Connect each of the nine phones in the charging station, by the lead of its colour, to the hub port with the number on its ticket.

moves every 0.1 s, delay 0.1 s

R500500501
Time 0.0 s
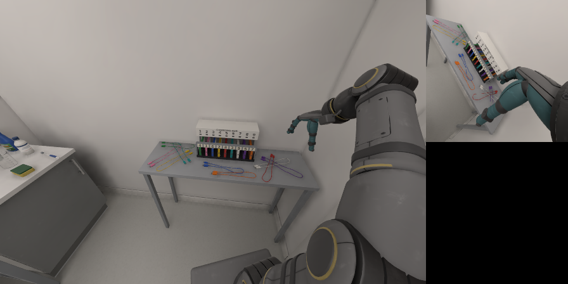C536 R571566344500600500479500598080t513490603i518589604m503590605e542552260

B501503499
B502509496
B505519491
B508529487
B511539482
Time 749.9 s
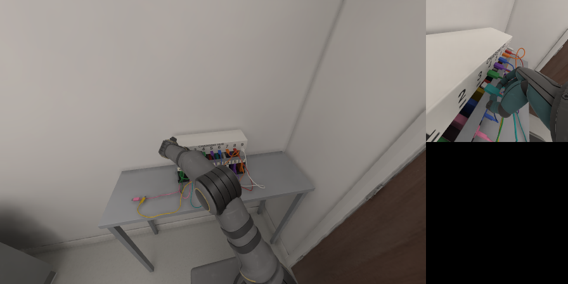C536 R479629388493590543598499519004t516526590i515549591m505538553e504570301

R501500504494495499500
R501499503496497499500
hold
hold
hold
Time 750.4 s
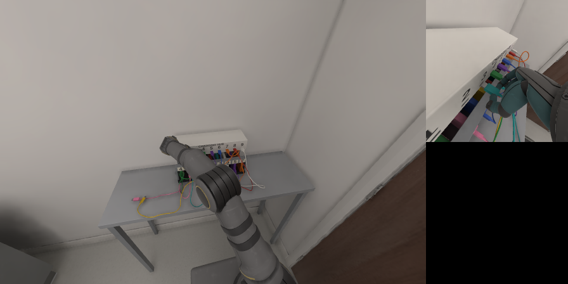C536 R479629389493593537597498523004t516526590i515549591m505538553e504571302

hold
R500500500500500503500t500512495i502489493
R500500501499500505500t500511496i502490494
R500500502t500510496
R500499503t501509497i501491495
R500499504
R500499504t501508497i502492496
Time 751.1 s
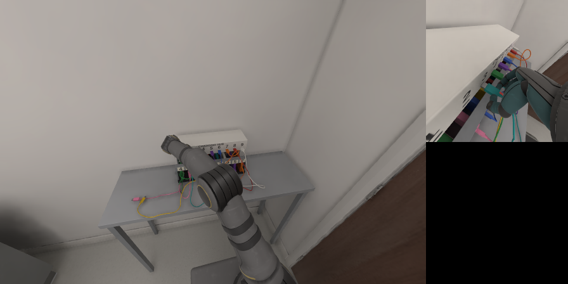C536 R479629390489592536597502523005t515526591i515549591m505538553e505571303

hold
hold
hold
hold
hold
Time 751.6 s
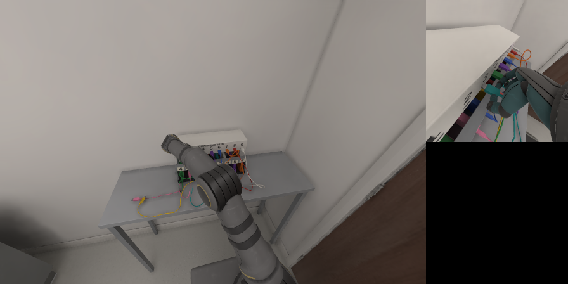C536 R479629390489592537597502523005t515526591i516549592m505538553e505571303

R500500502
R500501501
R501501501
hold
R501500502
R501500503
Rt502508497
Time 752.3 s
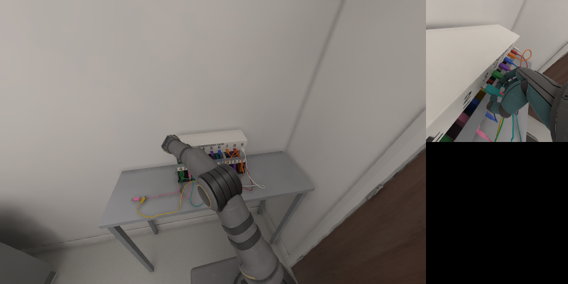C536 R479630390489592537597502523005t515526591i516549592m505538553e505571303

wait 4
R500500501t503511496i501490494
R500500500
R500500499
R501499499t502511495
R501499499
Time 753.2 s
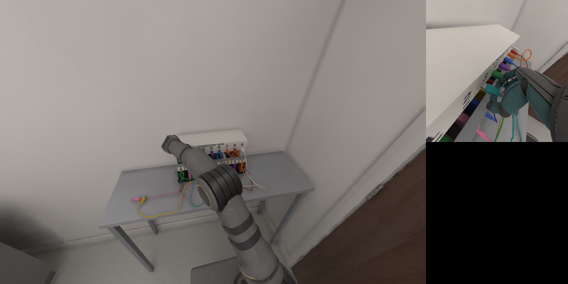C536 R479630390489592537597502523004t515526591i517549592m505538553e505571303

hold
hold
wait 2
R501500500
R501500499
R501500499499503501500
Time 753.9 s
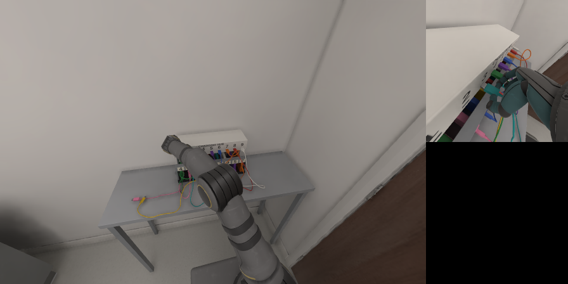C536 R479630390489592537597502523004t516526591i517549592m505538553e505571302

R500499499498505502500
hold
hold
R501500500
R501500500
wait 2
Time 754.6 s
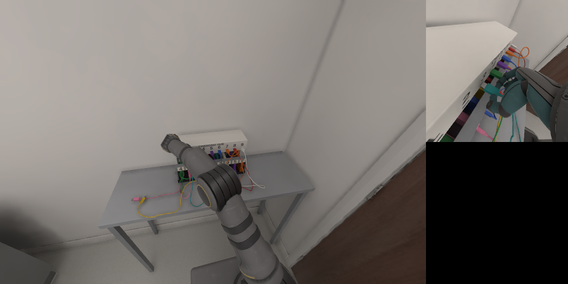C536 R479630389489593535598504519004t516526591i517549592m505538553e505572303

R501499500499501502500t502510496
R502499501499501503500
R502499502
hold
R500500503
R500500503
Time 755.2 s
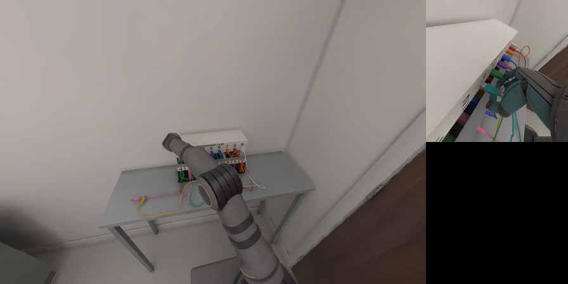C536 R479629390487593535598507518004t516526591i517549592m505538553e505572304

hold
R501499502
hold
hold
hold
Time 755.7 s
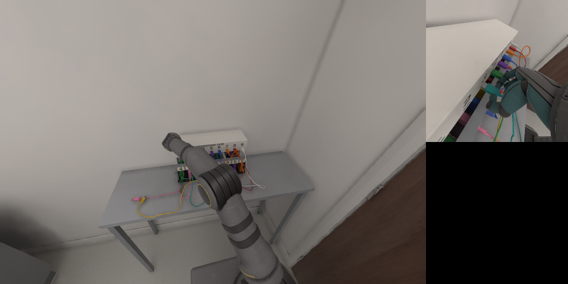C536 R479629390487593535598507518004t516526591i517549592m505538553e505572304

R501500501
R501500500
Rt502509496i500491494
hold
hold
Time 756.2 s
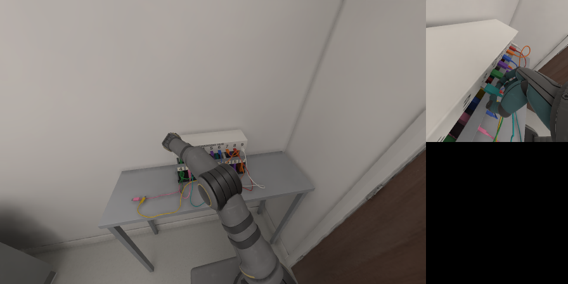C536 R479630390487593535598507518005t516526591i515549591m505538553e505572304

R501500501i502492496
R500500502
hold
hold
hold
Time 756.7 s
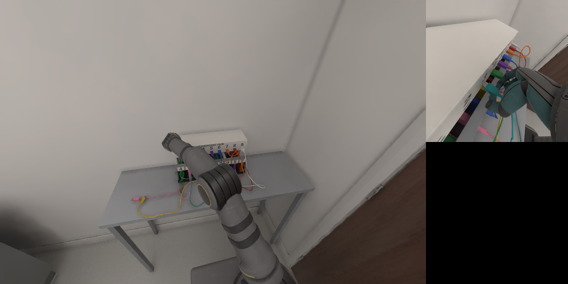C536 R479630390487593535598507518005t517526591i516549591m505538553e505572304

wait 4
R501500500
R501500499
R501500498
hold
hold
hold
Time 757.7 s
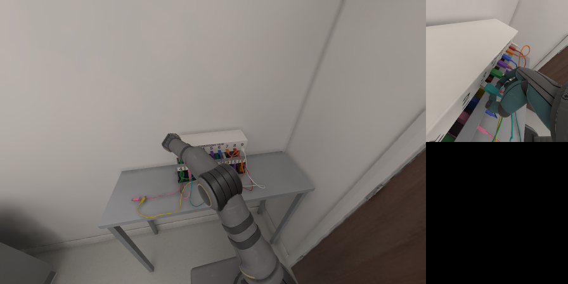C536 R479630389487593535598507518005t517526591i517549591m505538553e505571303

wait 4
R501499500500498500500
R501499500499496500500
R501499500499495500500
R501499501498495500500
hold
hold
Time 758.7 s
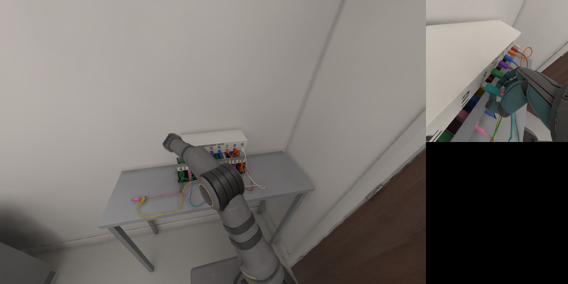C536 R479630389485593532597507524005t517526591i517549591m505538553e506570303

R501499500
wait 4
R501500501
hold
R500500502
R500499502
R500499503
hold
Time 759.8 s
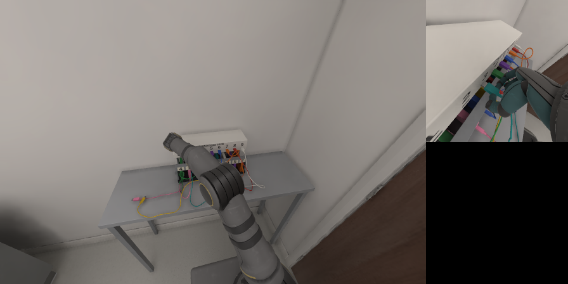C536 R479629390485594532597507524005t517526591i517549591m505538553e506571303

hold
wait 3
Rt501517492i502485490m500500501
R501500502t502525484i504478482
R501500503t503528481i505476479
R501500503i506476480
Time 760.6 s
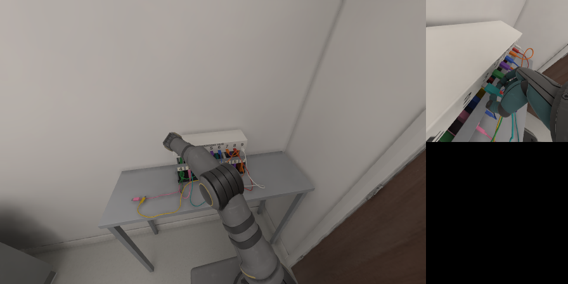C536 R479629390485594532597507524004t516527590i516549591m505538554e506571304

R500500504m500500499
R500500505t504528480i506477481
R500500506
R500501507
hold
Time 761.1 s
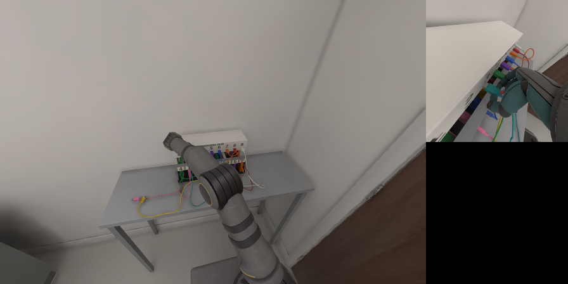C536 R479629391485594532597507524003t515527591i515549591m505538553e506572305

hold
hold
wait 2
R501500506
R500500507
R500500508
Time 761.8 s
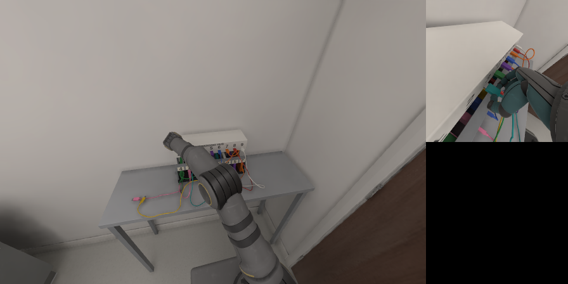C536 R479630392485594532597507524003t514528591i515549591m505538553e505573305

R500500509
R500500509
R500501510
hold
hold
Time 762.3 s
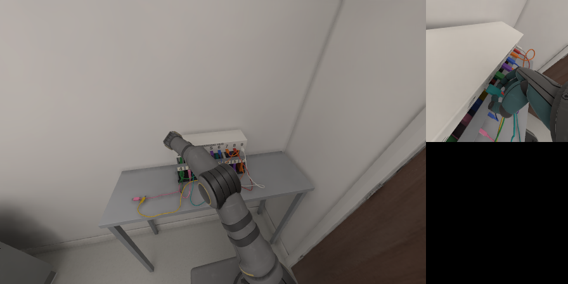C536 R479629393485594532597507524003t512528590i515549591m505538553e505573307

hold
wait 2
R498501507500499499500
hold
R497501507501499498500
R497501507501499498500
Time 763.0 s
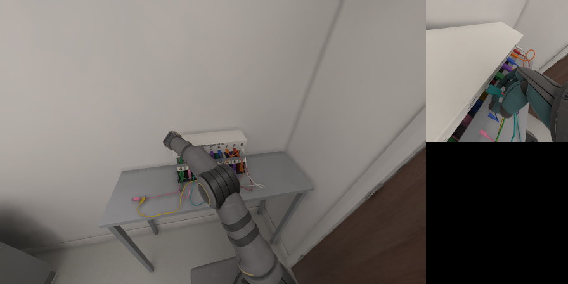C536 R478630393487594533597506524002t512528590i515549591m505538553e504574307

R496501507500499497500
R496501507500499497500
R497500506
hold
hold
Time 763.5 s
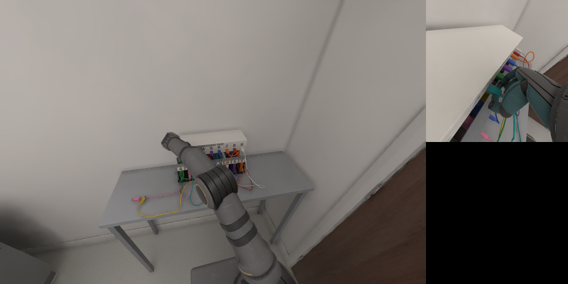C536 R478630394490594534597502524002t513528590i515550591m505538553e503575307

hold
hold
R499501504t503515492i503485492
R499500503500500500500t499500500i500499500
R500500502t500499500i500500501
R501501501t500498500i500501500
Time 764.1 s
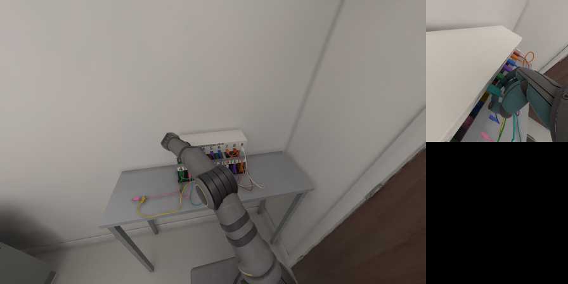C536 R478629393490593534597502524005t512527590i515551592m505538553e503575306

R502500500
R502499499500500500500t501498500i500501499
R502496499t501495500i499504499m500499503
R502492497t501495500i499505499m500498506
R502485494500499500500t501497500i499504500m500498506
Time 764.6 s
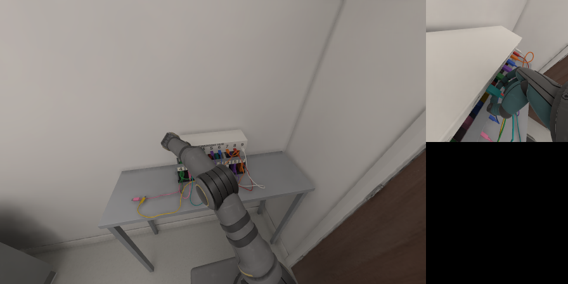C536 R478628392490593534597502524011t513522590i515555591m505537555e504574305

R501479490500497499500t501500500m500499506
R497473485500492496500i500500501m500500504
R491470479500486493500m500501503
R483472475500479490500
R477478474500474487500
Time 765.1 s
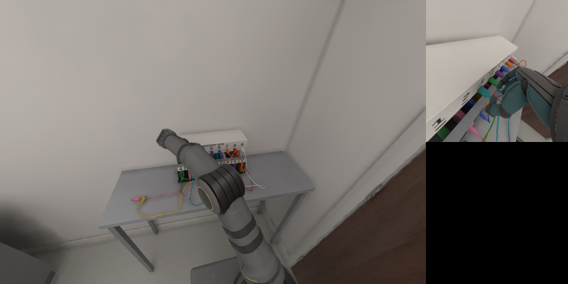C536 R476618385491594533592495538012t514522590i514557592m505536562e506567298

R471488476500470485500
R467496478500468484500
R466501479500466484500
R466503480500466483500
R467503480500466483500
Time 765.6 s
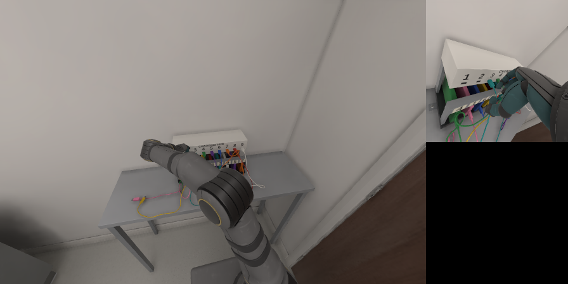C536 R462615375499595531560476576012t514522590i514557592m505537562e507562289

R466503480500466483500
R467504480500467484500
R467506481501467484500
R468510482501468484500
R468515482502468484500
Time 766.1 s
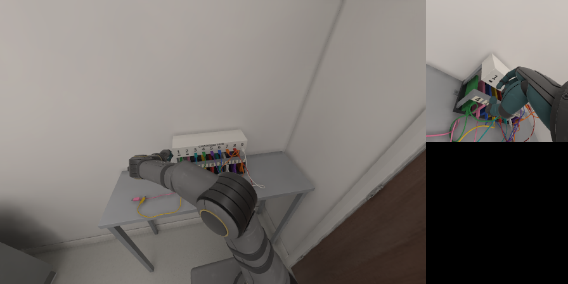C536 R447617367508594534508466594012t514522590i514557592m505537562e508560285

R469520482502468483500
R469523482503468483500
R469524483502468483500
R470524483502468483500
R470523483502467483500
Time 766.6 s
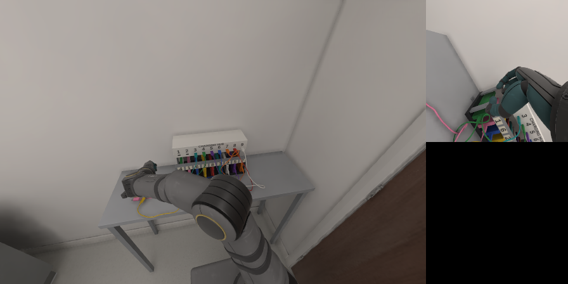C536 R433627359514590542455468583012t514522590i514557592m505537562e505561285

R471524483503467483500
R471525484503468484500
R471527485503469484500
R472531488503470484500
R474535492503470485500
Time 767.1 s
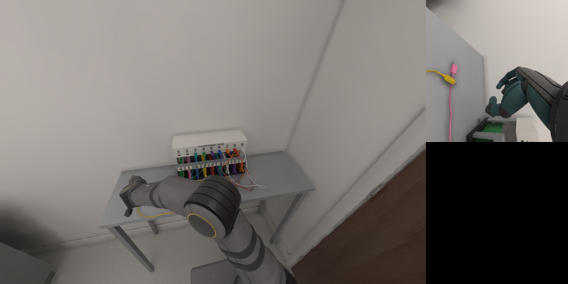C536 R420639352513584553415482549012t514522590i514557592m505537562e500565288

R477539496503472486500
R479539498503474487500e485522518
R484532499503479490500
R488523500502485493500
R494512500501492496500
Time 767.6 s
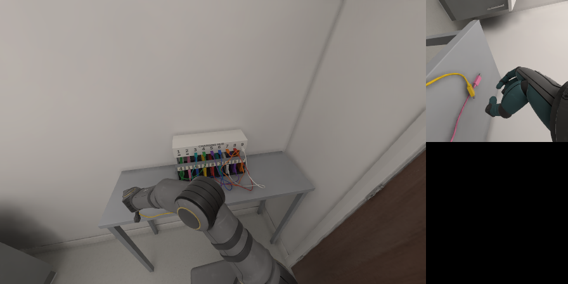C536 R411654351508579561401498515012t514522590i514557592m505537562e494573294

hold
R500500500500499500500
R501499501
hold
hold
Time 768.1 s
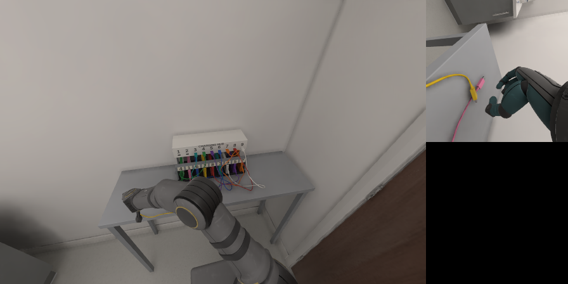C536 R410655351507578562401500512012t514522590i514557592m505537562e494574295

hold
R501499499498505503500t500502500i500498500
R502500498496511506500t500503499i500496498
R502500497494520512500t500502500i500499500
R502501496492527516500t501504499i501496498
R502501495490533519500t500500501i500501501
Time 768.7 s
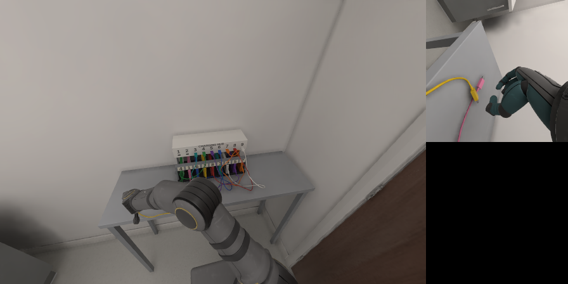C536 R410655350509582556404492527009t514524590i515554591m505537562e492574293

R503501494489536520500
R504500495489538521500
R504500494489538522500t500499500
R503500495489538522500
R503502494489537522500
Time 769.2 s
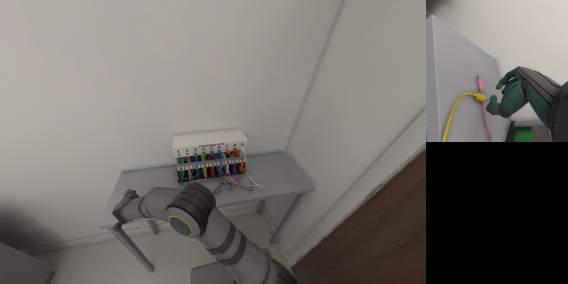C536 R411656347507593537439475575009t514524591i515555592m505537562e489576291

R503502494489536521500
R504503494489536520500
R505506493490535520500
R504509492491534520500
R504514490491534520500
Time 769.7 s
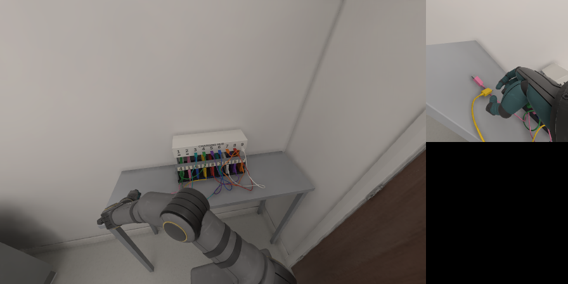C536 R412658343492597521496479598009t514524590i515555592m505537562e486580290

R503517490491534520500
R503519489492533518500
R502519491493529516500
R502518494495520512500
R502517497497512507500
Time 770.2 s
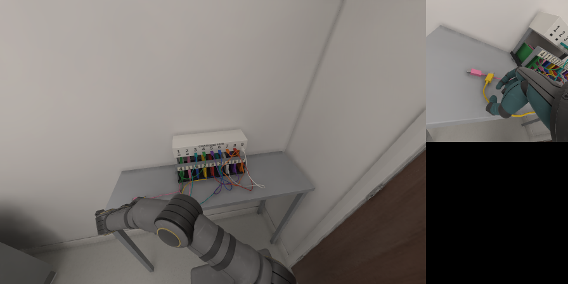C536 R412666339474595517546497589009t514524590i515555592m505537562e482586290

R501514498
R501511499
R500507500
R501504501
hold
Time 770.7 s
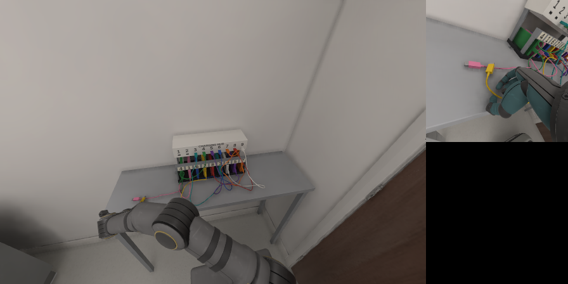C536 R412671338471594518553500585009t514524590i515555592m505537562e480588290

hold
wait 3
Rt500505500i500495500
hold
hold
Ri501495500
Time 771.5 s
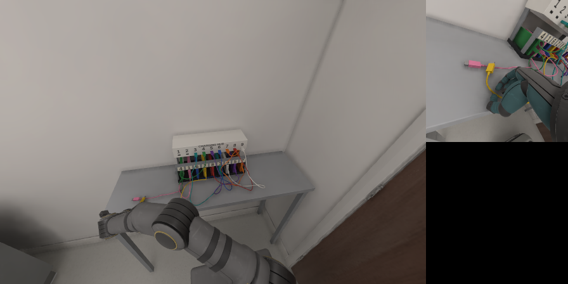C536 R412672338471594518552500585003t515528590i515551592m505537562e480588290

Ri501495500
Ri501495500
Rt500502500i500495500
Rt500503501i500496500
Rt500504501i500496500
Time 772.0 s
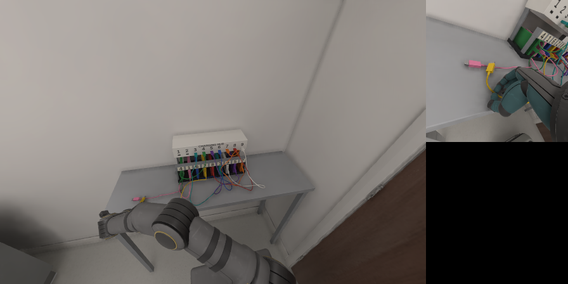C536 R412672338471594518552500585000t515530590i516544592m505537562e480588290

Rt500504500i501496499
Rt500504500i501495498
Rt500504500
Rt500500499i500499499
Rt500503498i501496497
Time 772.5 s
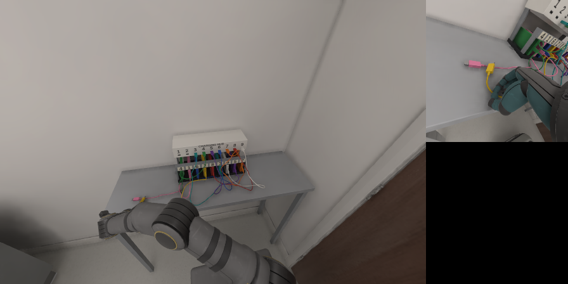C536 R412671338471594518552500585000t515532591i516543592m505537562e480588290

Rt500506497i501494496m500500497
Rt500507497i501493496
hold
Rm500500497
hold
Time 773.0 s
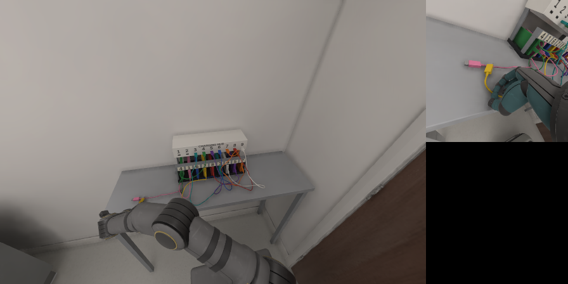C536 R412672338471594518552500585000t515532590i517542592m505537559e480588290

R501498501m500500497
R501494501m500500497
R501490500500499501500
R501486500500496501500t500505497i500495496m500500498
R501482500501492502500t500503498i500496497m500501499e512482502
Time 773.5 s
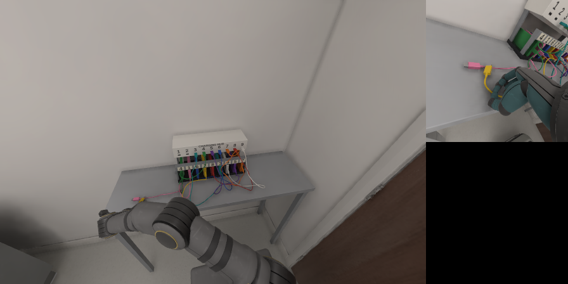C536 R413669338470594517551500586000t515532591i517542592m505537555e481586290

R501479501501487503500
R501478502501484503500m500500501
R501480502501481503500
R501482503501479503500
R501485502501479503500m500500501
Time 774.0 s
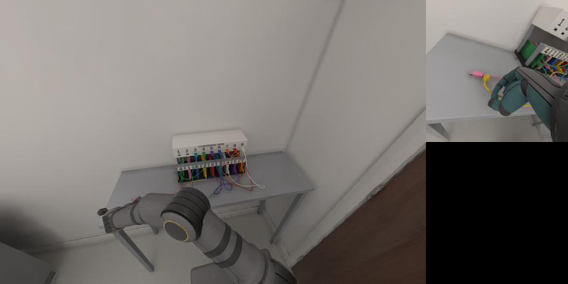C536 R412661338463592511529500596000t515531590i516542592m505537555e489576290

R501487503500481502500
R501491502500486502500
R501494502500492501500
hold
hold
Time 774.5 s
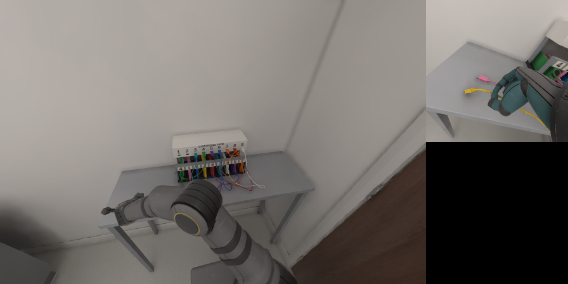C536 R412657338460591504510500600000t515531590i516542592m505537556e494572291

hold
hold
R502504501
R502509502500500499500
R503517503500500498500
R504521504499500497500
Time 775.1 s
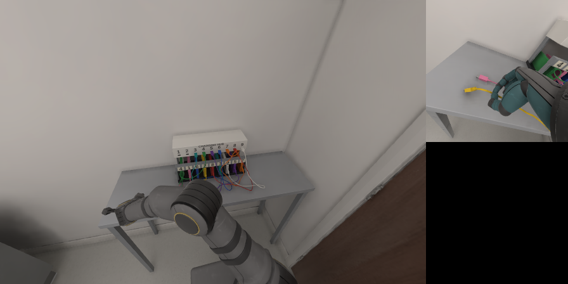C536 R412659339460592504510500600000t515531590i516542592m505537556e493573291

R506525503499500496500
R508524503499500496500
R507521501500500497500
R506515501500500498500
R504509500
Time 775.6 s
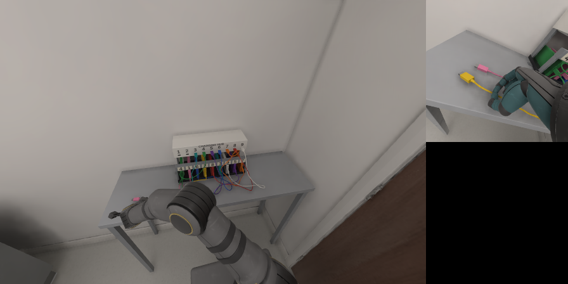C536 R415669340465594503510501600000t515531590i516542592m505537556e489577293

hold
hold
hold
Ri500497498
Rt500500499i500501499m500500502
Rt499495500i498509500
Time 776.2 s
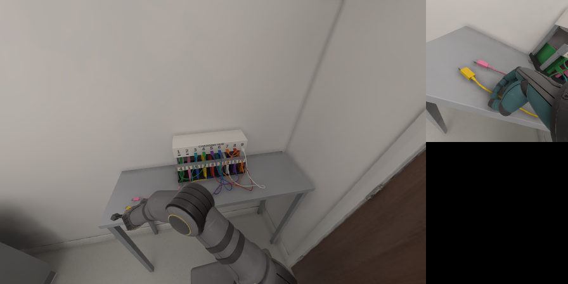C536 R416671340466594503510500600000t515531590i516543592m505537556e489577293

Rt499491501i498514500m500498504
Rt499490501i498513500m500499504
Rt500494501
Rt500497500m500501503
hold
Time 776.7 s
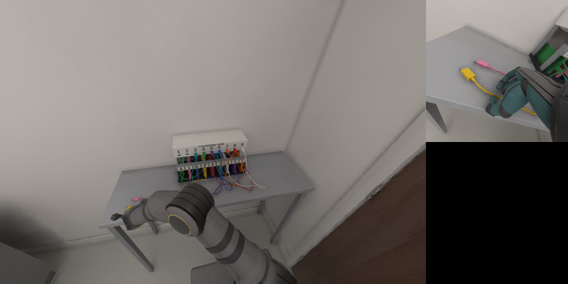C536 R416671340466594503510500600012t514522591i514557591m505536562e489577293

hold
hold
R501499500
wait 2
R500496501
R499493501
R496488502500501501500
R493486501500503501500
R489487501500506503500
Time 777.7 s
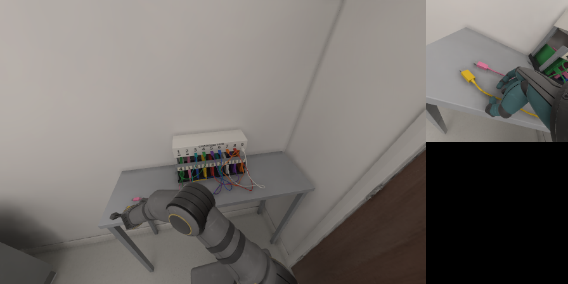C536 R415668340465594503510500599012t514522591i514557591m505537562e490577293

R485491500501510505500
R482494500502513507500
R482496500502515507500
R484496500502513506500
R488497500501510505500
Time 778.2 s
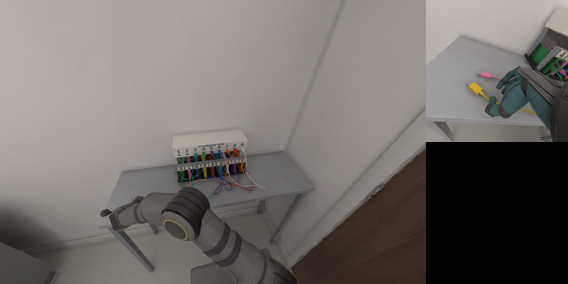C536 R408665340459591511527500596012t514522591i514557591m505537562e485581291

hold
hold
hold
hold
hold
R497502501500502500500
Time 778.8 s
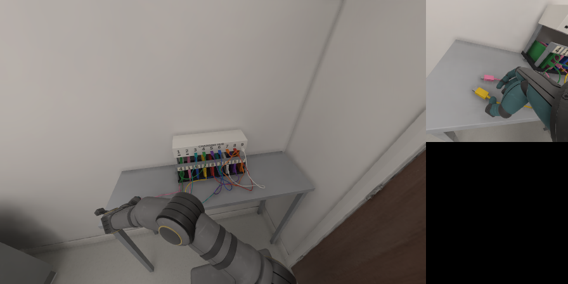C536 R405664340457589515533501594012t514522591i514557591m505537562e484583290

R494504502501504501500
R490507504501506501500
R489508505501506502500
R491509505500505501500
R495510503500503501500
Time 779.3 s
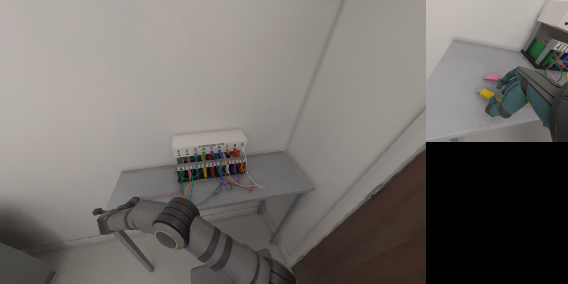C536 R401667342457588518540500592012t514522591i514557591m505537562e480590290

R499510502
R500509501
R500507500
R501506500
hold
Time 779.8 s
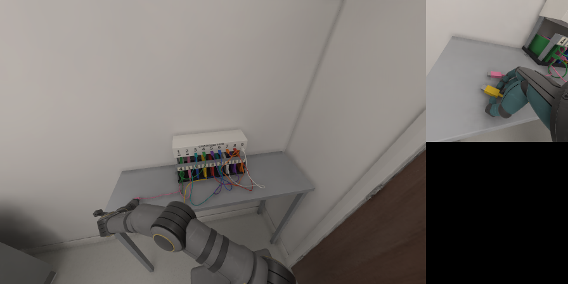C536 R400671342457588519541500591012t514522591i514557591m505537562e478593290

hold
R501500501
hold
Rt499500500
Rt500503500i500497500
Rt500505500i501495500
hold
Ri501495500
Ri500495500
